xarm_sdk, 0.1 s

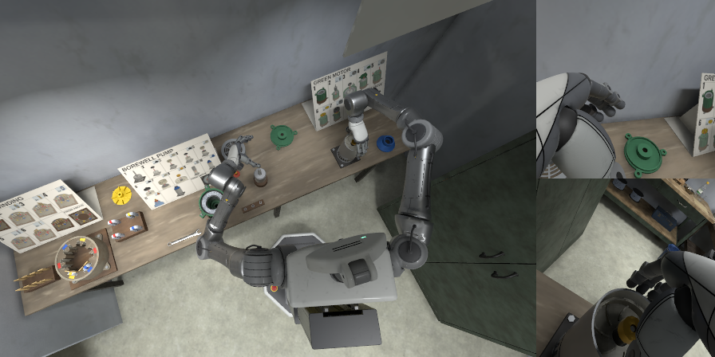R 618 -244 172, 1 0 -100, -95 -32 -1, 104, tips 8 -15 130, 25 117 132, 7 118 132, -11 118 128. L 556 242 290, 19 -74 -64, -97 -26 1, 104, tips 8 15 130, 25 -117 132, 7 -117 133, -12 -118 128. Base. Camera 97 202 1436, 28 -1 -96, -7 -100 -1
right.set_servo_cartesian([618.2, -243.7, 172.3, -179.6, 0.2, -71.6])
right.set_gripper_position(850)
right.move_thumb(8.1, -15.5, 130.4)
right.move_index(24.6, 117.5, 131.8)
right.move_middle(6.8, 117.8, 132.3)
right.move_ring(-11.5, 118.4, 128.5)
left.set_servo_cartesian([555.9, 241.8, 290.0, 179.5, -50.0, -74.8])
left.set_gripper_position(850)
left.move_thumb(8.2, 14.8, 130.4)
left.move_index(25.3, -117.3, 131.7)
left.move_middle(6.8, -117.3, 132.7)
left.move_ring(-11.7, -117.9, 128.4)
base.move(0.0, 0.0, 0.0)

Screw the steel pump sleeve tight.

right.set_servo_cartesian([619.5, -242.0, 172.6, -179.9, -0.3, -62.6])
right.set_gripper_position(847)
right.move_thumb(8.1, -14.7, 129.9)
right.move_index(25.2, 117.9, 132.2)
right.move_ring(-11.5, 117.6, 129.3)
left.set_servo_cartesian([555.7, 241.4, 290.2, 179.5, -50.0, -74.8])
left.move_thumb(8.3, 15.2, 129.7)
left.move_index(25.3, -117.6, 131.6)
left.move_ring(-11.7, -117.3, 128.9)
base.move(0.1, 0.0, 0.0)
